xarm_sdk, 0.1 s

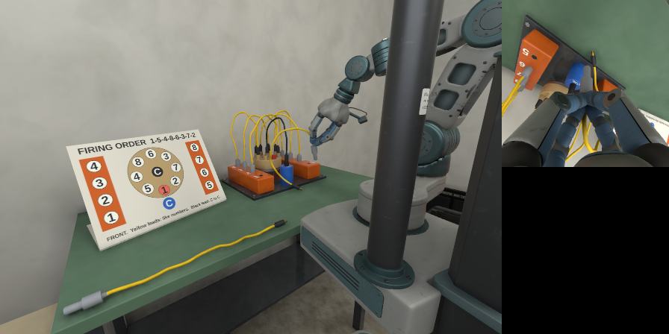R 401 -41 214, 44 25 -86, -16 97 20, 0, tips 0 -6 159, 10 0 159, 0 13 158, -12 0 158. Base. Camera -284 475 355, 90 -33 -27, -36 -93 -5
arm.set_servo_cartesian([400.8, -40.7, 214.0, 167.0, 28.0, -176.8])
arm.set_gripper_position(0)
arm.move_thumb(0.0, -6.1, 159.3)
arm.move_index(10.1, 0.0, 159.3)
arm.move_middle(0.0, 12.6, 158.0)
arm.move_ring(-12.2, 0.0, 158.2)
base.move(0.0, 0.0, 0.0)

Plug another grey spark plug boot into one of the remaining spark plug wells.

arm.set_servo_cartesian([433.2, -78.8, 207.0, 158.2, 30.5, -182.7])
arm.move_thumb(0.0, 23.4, 138.3)
arm.move_index(-31.4, 0.0, 125.8)
arm.move_middle(0.0, -25.4, 128.5)
arm.move_ring(26.3, 0.0, 127.7)
